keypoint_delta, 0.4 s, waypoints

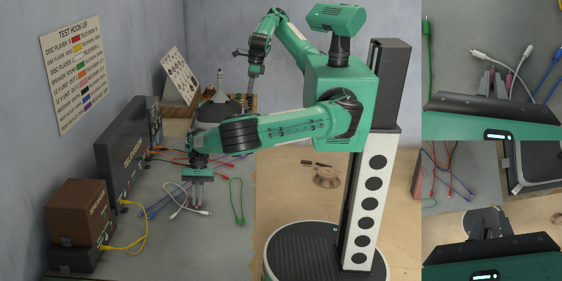R 162 541 1592, -15 99 1, 11 0 99, 30. L -65 792 1108, -5 86 -50, -99 1 11, 10. Base. Camera 809, -1 44 90, 100 2 0

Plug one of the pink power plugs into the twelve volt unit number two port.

R500500499 L521436547479502514456502505 B500500500
